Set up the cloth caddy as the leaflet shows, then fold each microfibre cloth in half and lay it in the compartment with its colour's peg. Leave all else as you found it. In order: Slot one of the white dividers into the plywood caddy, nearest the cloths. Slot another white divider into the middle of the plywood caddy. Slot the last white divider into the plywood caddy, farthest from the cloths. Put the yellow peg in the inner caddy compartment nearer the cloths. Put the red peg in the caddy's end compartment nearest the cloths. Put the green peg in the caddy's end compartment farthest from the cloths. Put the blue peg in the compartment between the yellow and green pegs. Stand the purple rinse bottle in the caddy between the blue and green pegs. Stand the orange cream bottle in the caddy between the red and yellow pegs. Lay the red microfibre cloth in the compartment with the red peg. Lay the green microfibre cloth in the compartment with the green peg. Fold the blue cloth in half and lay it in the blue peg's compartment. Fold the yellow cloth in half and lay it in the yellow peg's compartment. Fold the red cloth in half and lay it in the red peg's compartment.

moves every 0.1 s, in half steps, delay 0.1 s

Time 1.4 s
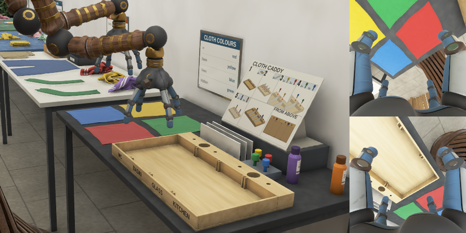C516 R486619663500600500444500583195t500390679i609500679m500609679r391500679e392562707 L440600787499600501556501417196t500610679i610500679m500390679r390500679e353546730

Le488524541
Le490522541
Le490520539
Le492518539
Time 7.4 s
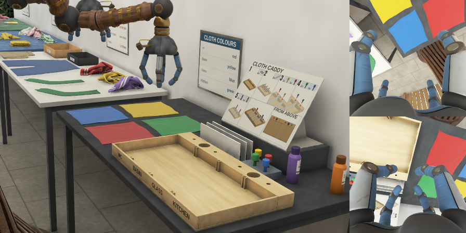C516 R490596714500600500510500600069t500451679i539500679m500539679r461500679e392543742 L398570833501600500570500429196t500610679i610500679m500390679r390500679e303531859

R506468566500528500500t500512500i488500500m500488500r512500500 L431464553498488500500e424428546
R506468566500526500500t500511500i488500500m500488500r512500500 L428466549498488500500e421434534
R506468566500526500500t500512500i494500500m500494500r506500500 L424466548498488502500e421450518
R506468564500526500500t500512500i494500500m500494500r506500500 L424468548500488502500e422470502
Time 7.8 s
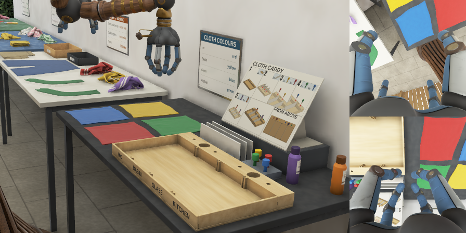C516 R492589729500600500531500595040t500465679i525500679m500525679r475500679e391534752 L381563845501600500576499435196t500610679i610500679m500390679r390500679e284514870

R506468564500526500500t500512500 L424472548500490502500e420466500
R506466566502526500500t500504498i490500496m500490496r510500496 L424472548500490502500e418442506
R506468566502526500500t500499500i499500500m500499500r501500500 L424470548500488500500e419446498
R504470560500524500500t500502500i501500500m500501500r499500500 L430472543500488500500e426466487
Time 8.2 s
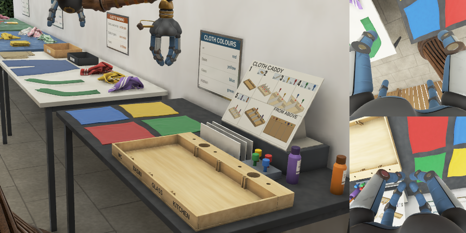C516 R493582745500600500550500587022t500477678i518500678m500518678r482500678e391525760 L364557857500600500582500442196t500610679i610500679m500390679r390500679e265504871

R503474552500522500500 L439476536500490502500
R504480538500516498500 L456482524500494502500
R504488522500510498500 L473488515500496500500
R503494508502506500500 L486494505
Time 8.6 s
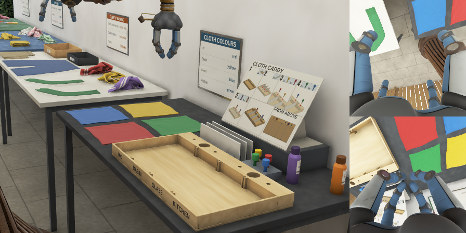C516 R494577756500600499562500578023t500479679i521500679m500521679r479500679e391518764 L352552865501600500585499447196t500610679i610500679m500390679r390500679e250499867

L496496498
L500498496500500502500
hold
L498498498
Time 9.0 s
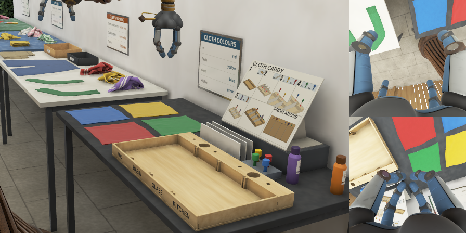C516 R495577757500600500564500577023t500479679i521500679m500521679r479500679e391517765 L352552865500600500585500448196t500610679i610500679m500390679r390500679e248499866

hold
R498498496
R497498494 L497496494
hold
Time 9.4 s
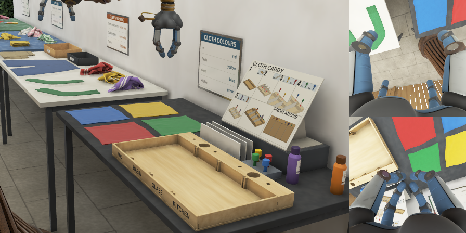C516 R494576757500600500563500577023t500479679i521500679m500521679r479500679e391517765 L351552865500600500585500448196t500610679i610500679m500390679r390500679e248499866

hold
hold
B500498501
B498492503
B497484506
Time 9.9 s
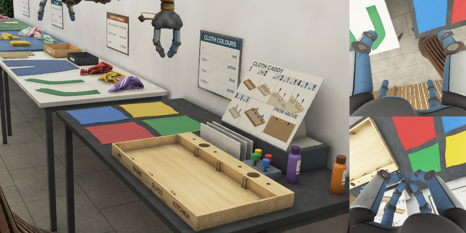C516 R494576756500600500563500577023t500479679i521500679m500521679r479500679e391517765 L351552865500600500585500448196t500610679i610500679m500390679r390500679e248499866

B495477509
B494470512
B493463515
B492457517
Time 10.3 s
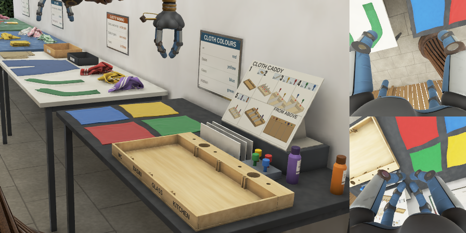C516 R497576752500600500561500579023t500479679i521500679m500521679r479500679e394517758 L351552857500600499587500450196t500610679i610500679m500390679r390500679e248499855

B491452519
B490448521
B489443524
B489439525
